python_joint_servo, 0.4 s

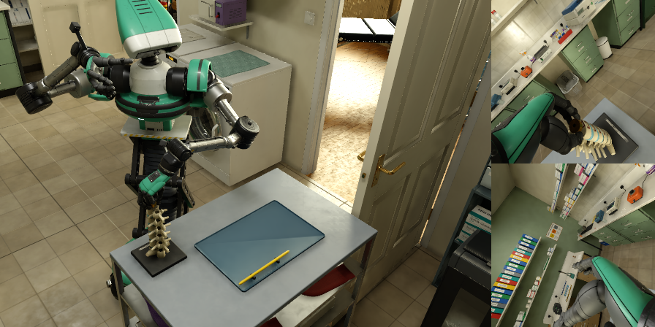R joints 92 32 -50 106 -128 57 -37, 512 46 701, 27 96 10, 94 -24 -24, 96, tips 15 -12 123, 21 106 124, 4 106 125, -13 107 122, -28 104 102. L joints 64 42 -56 93 79 -69 -15, 535 109 245, -1 1 -100, -55 84 1, 19, tips 15 -27 124, 25 -61 126, 5 -60 125, -10 -42 56, -22 -42 51. Torso joints 343. Base. Camera 1652 446 1190, -83 -2 -56, -6 100 5
right.servo_j([1.606, 0.558, -0.867, 1.858, -2.234, 0.987, -0.654])
right.gripper.move(0.096)
right.move_thumb(0.015, -0.012, 0.123)
right.move_index(0.021, 0.106, 0.124)
right.move_middle(0.004, 0.106, 0.125)
right.move_ring(-0.013, 0.107, 0.122)
right.move_little(-0.028, 0.104, 0.102)
left.servo_j([1.123, 0.730, -0.984, 1.617, 1.378, -1.208, -0.261])
left.gripper.move(0.019)
left.move_thumb(0.015, -0.027, 0.124)
left.move_index(0.025, -0.061, 0.126)
left.move_middle(0.005, -0.060, 0.125)
left.move_ring(-0.010, -0.042, 0.056)
left.move_little(-0.022, -0.042, 0.051)
torso.move(0.343)
base.move(0.000, 0.000, 0.000)

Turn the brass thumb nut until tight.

right.servo_j([1.606, 0.559, -0.866, 1.860, -2.234, 0.988, -0.654])
left.servo_j([1.244, 0.477, -0.975, 1.123, 1.719, -1.622, -1.272])
left.gripper.move(0.004)
left.move_thumb(0.016, -0.041, 0.120)
left.move_index(0.023, -0.052, 0.123)
left.move_middle(0.005, -0.054, 0.122)
left.move_ring(-0.011, -0.043, 0.056)
